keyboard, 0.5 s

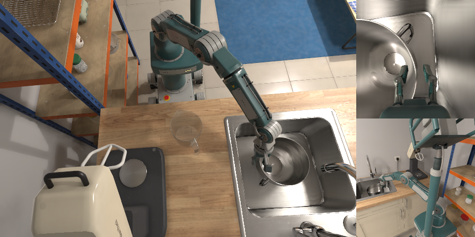R 282 903 131, 5 91 -42, -100 5 0, 32. Base. Camera 1775, -6 93 35, 100 7 0

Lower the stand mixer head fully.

> a8 r50 w10 k1 e1 l1
